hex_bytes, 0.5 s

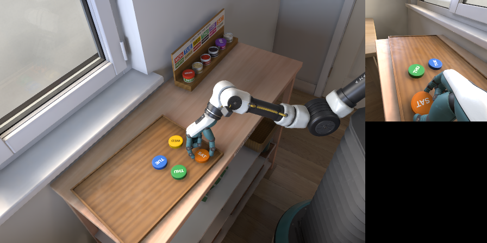R -6 825 603, 5 89 -45, -99 0 -12, 32, tips 16 12 125, 15 73 125, 6 44 69, -10 40 61, -21 40 56. Base. Camera 848, -6 74 68, 100 8 0

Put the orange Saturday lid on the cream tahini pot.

7DD8005817927F88BCD3C8008008008008008008008017CD80180B7DA7FC8107E5800800800
